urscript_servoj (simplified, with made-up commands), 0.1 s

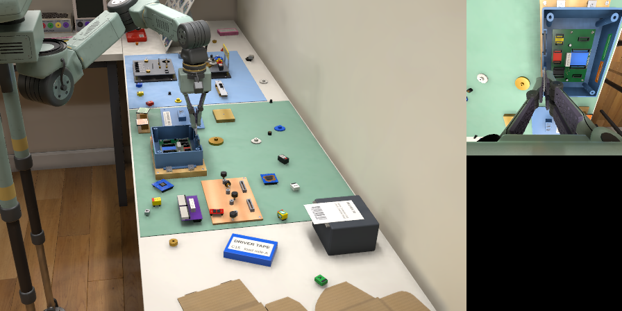R joints -53 108 78 119 69 91 22, 623 -69 883, 1 0 -100, -100 0 -1, 2. Torso joints 567. Base. Camera 437 -1542 1578, 17 86 -48, 98 -19 2
servoj([-0.9313, 1.8937, 1.3557, 2.0781, 1.1956, 1.5938, 0.3809])
rq_move(251)
set_torso([0.567])
set_base([0.000, 0.000, 0.0000])

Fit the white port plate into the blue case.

servoj([-0.9318, 1.8855, 1.3660, 2.0823, 1.2034, 1.5857, 0.3769])
rq_move(255)
set_base([0.000, 0.000, -0.0001])
